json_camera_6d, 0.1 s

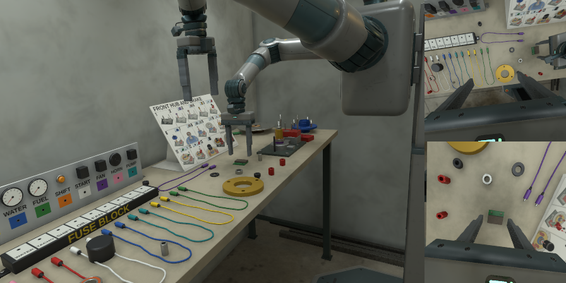R 114 44 1218, 9 97 24, -88 -4 48, 71. L -32 -145 909, 9 97 24, 56 -25 79, 128. Base. Camera 394, -9 -97 -24
{"right": {"position": [0.114, 0.044, 1.218], "rotation": [-0.469, 0.256, -0.845, -0.878, -0.035, 0.477], "gripper": 0.071}, "left": {"position": [-0.032, -0.145, 0.909], "rotation": [-0.823, -0.060, 0.565, 0.560, -0.250, 0.790], "gripper": 0.128}, "base": [0.000, 0.000, 0.000]}

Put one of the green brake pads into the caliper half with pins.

{"right": {"position": [0.114, 0.053, 1.221], "rotation": [-0.469, 0.257, -0.845, -0.878, -0.035, 0.477], "gripper": 0.071}, "left": {"position": [-0.032, -0.145, 0.909], "rotation": [-0.823, -0.060, 0.565, 0.560, -0.249, 0.790], "gripper": 0.128}, "base": [0.000, 0.000, 0.000]}
